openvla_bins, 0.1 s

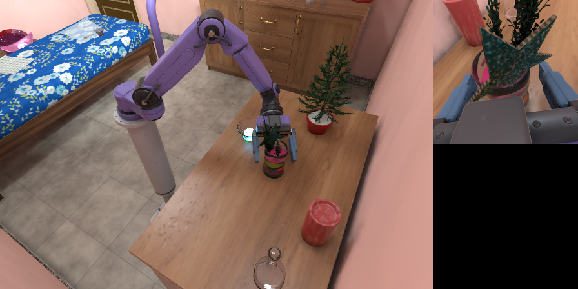R 167 38 749, 0 94 -33, -100 3 7, 94. Camera 654, -7 -67 -74

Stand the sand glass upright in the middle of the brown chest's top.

128 123 131 128 128 128 254
